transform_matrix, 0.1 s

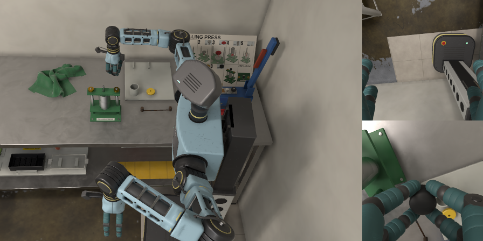R 423 -493 194, 0 0 -100, -23 -97 0, 5, tips 19 -10 131, 19 11 130, -19 11 130, -19 -11 130. L 303 341 391, 0 0 -100, -1 -100 0, 112, tips 19 66 131, 19 -66 131, -19 -66 131, -19 66 131. Base. Camera 203 808 1450, -7 -63 -78, -99 -1 10
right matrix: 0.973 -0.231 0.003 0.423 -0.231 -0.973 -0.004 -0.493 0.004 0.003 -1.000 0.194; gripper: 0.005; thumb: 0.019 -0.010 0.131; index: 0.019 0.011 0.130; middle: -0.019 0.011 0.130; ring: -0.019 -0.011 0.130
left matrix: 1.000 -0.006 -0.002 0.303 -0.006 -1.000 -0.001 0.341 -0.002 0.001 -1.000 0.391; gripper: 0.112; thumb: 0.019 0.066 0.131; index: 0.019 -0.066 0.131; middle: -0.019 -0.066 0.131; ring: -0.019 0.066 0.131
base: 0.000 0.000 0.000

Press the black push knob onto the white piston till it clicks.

right matrix: 0.982 -0.188 0.002 0.442 -0.188 -0.982 -0.004 -0.430 0.003 0.003 -1.000 0.239; gripper: 0.000; thumb: 0.018 -0.002 0.128; index: 0.019 0.000 0.125; middle: -0.019 -0.002 0.126; ring: -0.019 0.000 0.126
left matrix: 1.000 -0.006 -0.001 0.303 -0.006 -1.000 -0.003 0.341 -0.001 0.003 -1.000 0.391
